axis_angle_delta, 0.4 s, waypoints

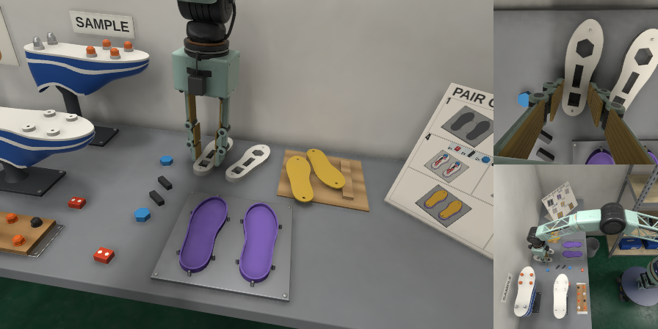R 1090 -110 33, 0 0 -100, -16 -99 0, 45. Camera 444 -264 453, 82 7 -56, 13 -99 7

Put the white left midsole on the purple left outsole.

position: -0.1 0.0 1.5; gripper: 3.5
